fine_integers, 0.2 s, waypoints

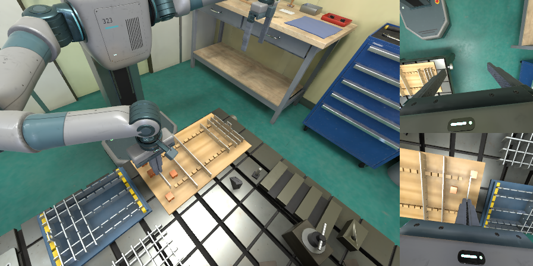R 621 -213 88, 0 1 -100, -3 -100 -1, 3. L 480 449 300, 0 0 -100, 0 100 0, 128. Base. Camera 907 -340 662, -42 48 -77, 69 72 8
62073,-21294,8771,-31357,507,7,256,48019,44924,29992,5,-31392,28,12800,0,0,0

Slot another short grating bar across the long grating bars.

61353,-29162,8894,-31374,518,27,0,48011,44908,30006,7,-31390,10,12800,2,2,0
